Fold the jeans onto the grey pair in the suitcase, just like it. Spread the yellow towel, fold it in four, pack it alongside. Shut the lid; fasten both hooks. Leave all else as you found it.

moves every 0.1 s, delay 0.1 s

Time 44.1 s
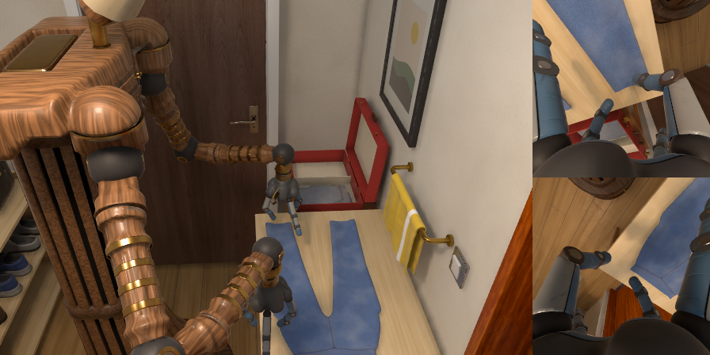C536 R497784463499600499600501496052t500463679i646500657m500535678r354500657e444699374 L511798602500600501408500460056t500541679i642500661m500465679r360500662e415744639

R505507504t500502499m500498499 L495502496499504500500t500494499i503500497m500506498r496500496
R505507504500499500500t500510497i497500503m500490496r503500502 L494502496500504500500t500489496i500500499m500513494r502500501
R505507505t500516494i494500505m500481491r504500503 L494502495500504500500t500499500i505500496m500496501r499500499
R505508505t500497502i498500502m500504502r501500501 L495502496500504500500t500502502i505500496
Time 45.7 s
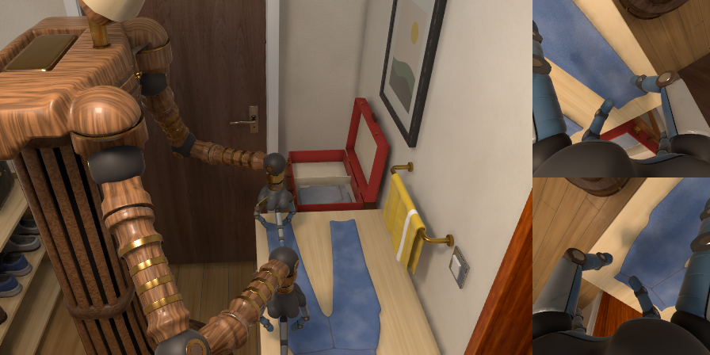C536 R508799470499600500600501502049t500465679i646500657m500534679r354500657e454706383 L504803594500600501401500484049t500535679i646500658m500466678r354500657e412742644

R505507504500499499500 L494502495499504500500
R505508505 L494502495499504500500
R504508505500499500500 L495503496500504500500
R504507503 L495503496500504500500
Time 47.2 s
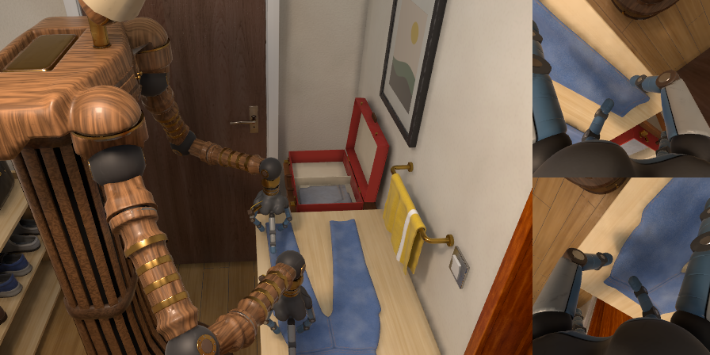C536 R513806473500600500600500504049t500465679i646500657m500534679r354500657e458709388 L500806590500600500400500495049t500535679i646500658m500466678r354500657e412741646

R499502500 L499502501
R499505501 L500506501
R499509501 L500510500
R499512501 L500513499
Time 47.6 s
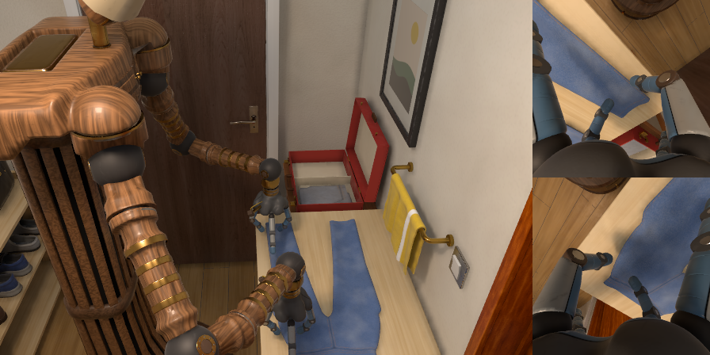C536 R513807473500600500600500504049t500465679i646500657m500534679r354500657e457710388 L500807590500600500400500495049t500535679i646500658m500466678r354500657e411741646

R499513501 L500513500
R499512500 L500513501
R499509500 L500509500499501500500
R499505501 L499505500
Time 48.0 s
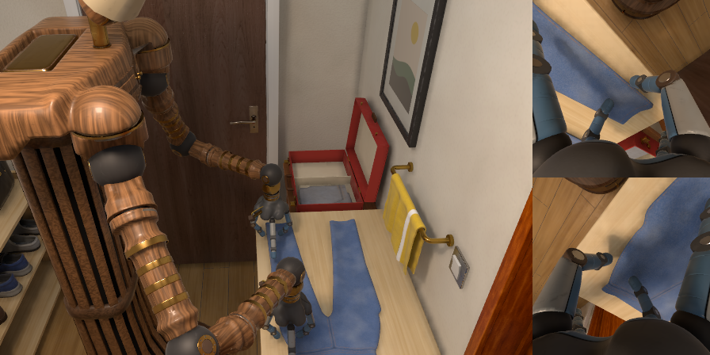C536 R513813473500600500600500504049t500465679i646500657m500534679r354500657e457712390 L500813590500600500400500495049t500535679i646500658m500466678r354500657e411741645

L499502500500500500500
hold
hold
hold
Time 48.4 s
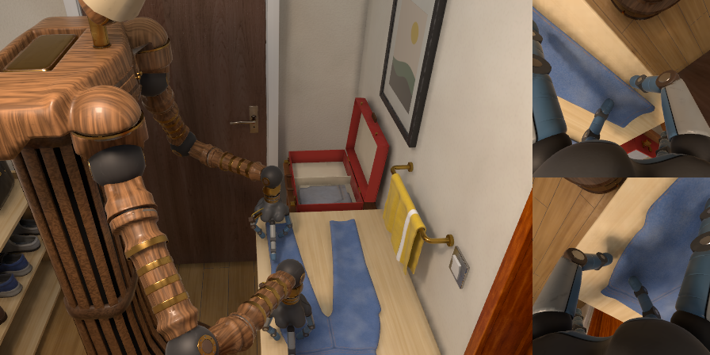C536 R513815473500600500600500504049t500465679i646500657m500534679r354500657e457713391 L500815590500600500400500496049t500535679i646500658m500466678r354500657e412741645

R499500500 L499500500
R499501500 L499501501
R499502500 L499502501
R499502500 L499502500
L499502500
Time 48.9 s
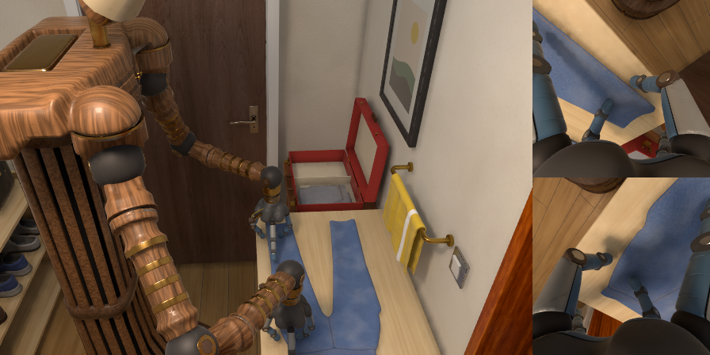C536 R513815473500600500600500504049t500465679i646500657m500534679r354500657e457713391 L500815590500600500400500496049t500535679i646500658m500466678r354500657e412741645

R499501500 L499502500
R499502500 L499502500
R499502501 L499502500
R499501501 L499502501
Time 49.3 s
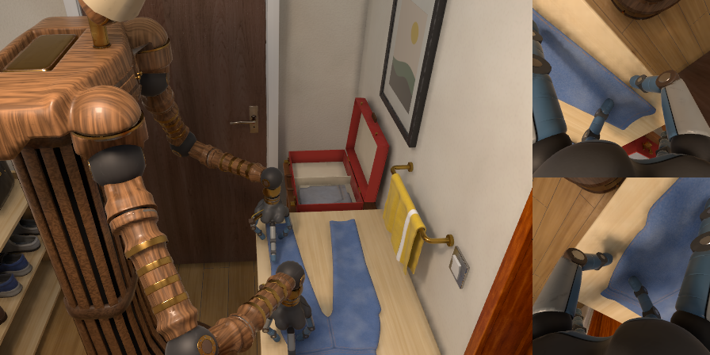C536 R513816473500600500600500504049t500465679i646500657m500534679r354500657e457714391 L500817590500600500400500496049t500535679i646500658m500466678r354500657e412741645

R499501500 L499502501
hold
Lm500499501
R499501500m500501500 L499501500
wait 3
R499501501t500506500m500497501 Lt500495500m500503501
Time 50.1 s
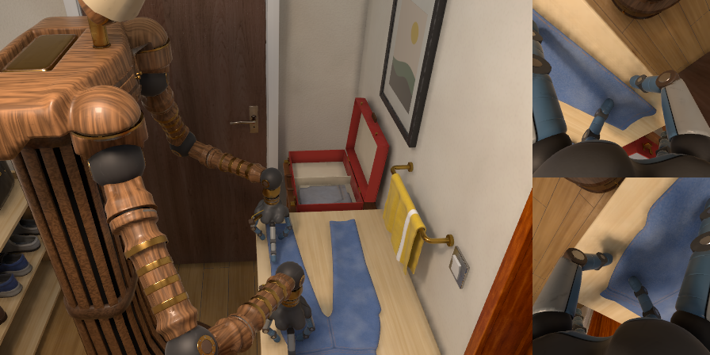C536 R513817473500600500600500504049t500465679i646500657m500534678r354500657e456714391 L500817590500600500400500496049t500535679i646500658m500466678r354500657e411741645

R500501501 L500502500
R501501500t500506500m500497501 L501502501t500495500m500504500
R501501500t500506499m501496500 L501501501t500495500m500504500
R501501500t500506499m500496500 L501501500t500495500m500504501
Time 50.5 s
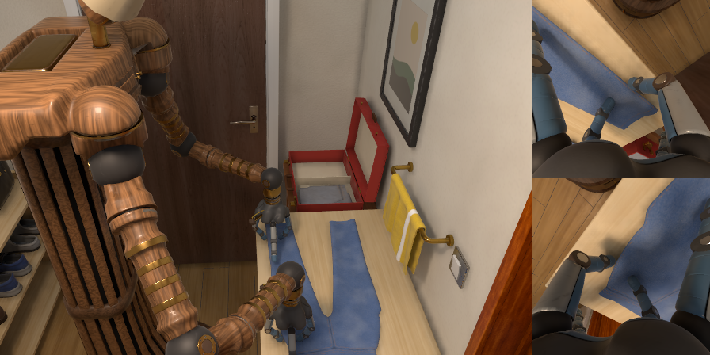C536 R514817473501600500600499504039t500472679i646500657m500531678r354500657e457714391 L501817590500600500400500496040t500529679i646500658m501470678r354500657e412741645

R501501500t500505500m500496501 L502501500t500495500
R501501501t500504500m500496500 L501501500t500495500m499504501
R501501501t500504500m500496500 L501502500t500495500m499504501
R501502500t500505500m500496500 L501502500t500495500m499504500
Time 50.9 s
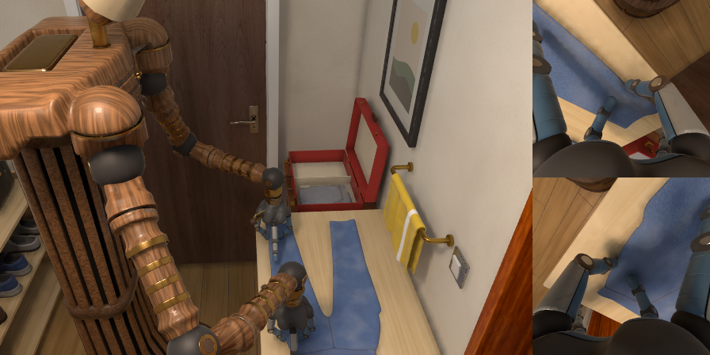C536 R515817473501600500600499504028t500478679i646500657m499526678r354500657e457714392 L502817590500600500400500496028t500523679i646500658m501475678r354500657e413742644

R501501500t500505500 L501502500t500495500m499504501
R501501500t500505500m500497501 L501501500t500495500m499504501
R501502500t500505500m500502501 L501501500t500495500m499504501
R501501501t500505500 L501502500t500494499m500505500
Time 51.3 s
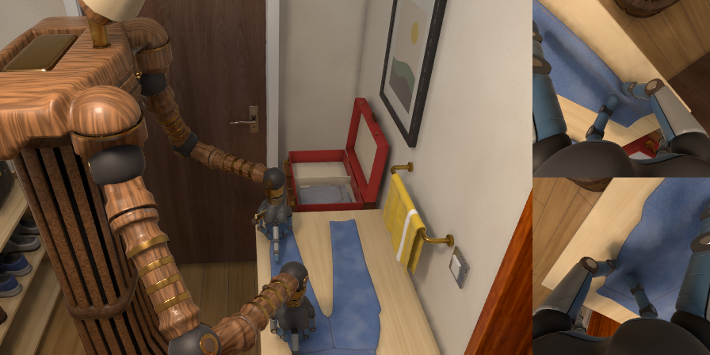C536 R516817473501600500600499504018t500484679i646500657m500522678r354500657e458714392 L503817590500600500400500496017t500517679i646500658m500480679r354500657e413742644

R501501501t500505500 L501503500t500494499m500505500
R502501500t500505500 L501502500t500494500m500504501
R503501500t500505499 L501502500t500495500m499498501
R503501500t500506499 L501502500t500494500
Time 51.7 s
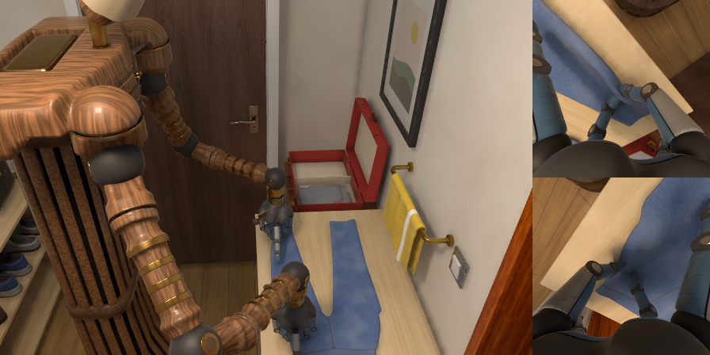C536 R516817473500600500600500504012t500490679i646500657m500522678r354500657e458714393 L504817590500600500400500496005t500511680i646500658m501486678r354500657e414742643

R503501500t500506500 L502502500t500493499
R502501500t500505501 Lt500492500
R501502500t500506499i499500501m500497499r500500501 Lt500492498m500506498r501500501
Rt500511492i496500504m500484493r505500505 Lt500487490i495500505m500519490r506500505
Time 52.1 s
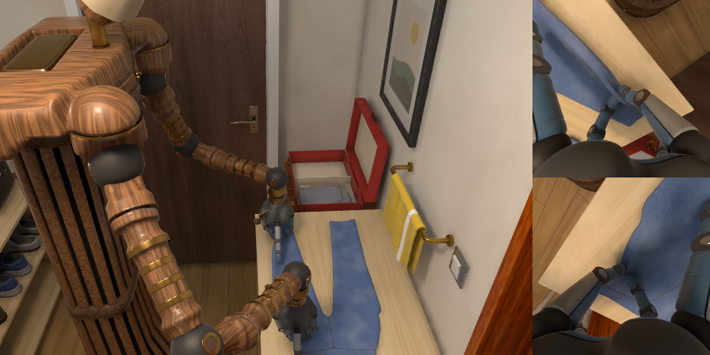C536 R517817473500600500600500504006t500497680i646500657m500522678r354500657e459714393 L505817590500600500400500496002t500505681i646500658m500483679r354500658e415742643

Rt500517486i493500506m500473485r507500506 Lt500479483i493500506m500531480r508500506
R500501499t500519485i491500507m500472483r509500508 L500502501t500477482i492500506m500533478r508500506
Ri490500507r508500507 Li492500506r508500506
Rt500520486i494500505r508500506 Li492500506m500530480r508500506
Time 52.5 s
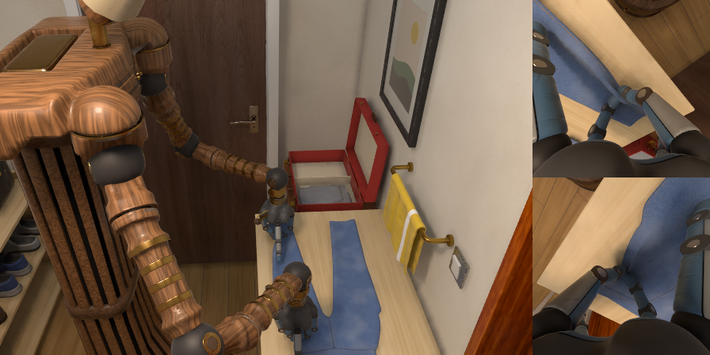C536 R518817473500600500600500504000t500498677i635500667m500518676r361500664e459714393 L505817590500600500400500496000t500506680i638500664m500487677r362500664e415742643

Ri498500502r507500505 Li492500505r508500505
R499501500r505500503 Li492500505r508500505
Ri499500500 Li492500505r508500505
Rr498500499 L499502500i492500505r508500505
